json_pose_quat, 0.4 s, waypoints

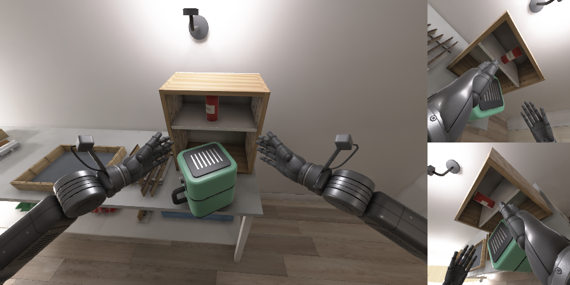R 415 -114 340, 24 97 -6, 94 -24 -25, 29, tips 56 104 74, 27 143 97, 4 153 102, -18 145 98, -40 123 85. L 412 107 340, 24 -97 -7, -94 -24 24, 28, tips 55 -104 74, 26 -143 97, 4 -150 106, -18 -145 97, -40 -122 86. Base. Head 0 38. Camera 76 -2 642, 79 0 -62, 0 -100 0
{"right": {"position": [0.415, -0.114, 0.340], "rotation": [0.488, -0.624, -0.374, -0.482], "gripper": 0.029, "thumb": [0.056, 0.104, 0.074], "index": [0.027, 0.143, 0.097], "middle": [0.004, 0.153, 0.102], "ring": [-0.018, 0.145, 0.098], "little": [-0.040, 0.123, 0.085]}, "left": {"position": [0.412, 0.107, 0.340], "rotation": [0.485, 0.625, -0.378, 0.481], "gripper": 0.028, "thumb": [0.055, -0.104, 0.074], "index": [0.026, -0.143, 0.097], "middle": [0.004, -0.150, 0.106], "ring": [-0.018, -0.145, 0.097], "little": [-0.040, -0.122, 0.086]}, "base": [0.000, 0.000, 0.000], "head": [0.000, 0.664]}

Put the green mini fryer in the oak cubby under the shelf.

{"right": {"position": [0.415, -0.113, 0.340], "rotation": [0.486, -0.626, -0.372, -0.484], "gripper": 0.030, "ring": [-0.018, 0.144, 0.098]}, "left": {"position": [0.413, 0.108, 0.339], "rotation": [0.486, 0.625, -0.376, 0.482], "thumb": [0.056, -0.104, 0.075], "index": [0.026, -0.143, 0.098], "middle": [0.004, -0.154, 0.102], "ring": [-0.017, -0.145, 0.097]}, "base": [0.016, -0.087, 0.151]}
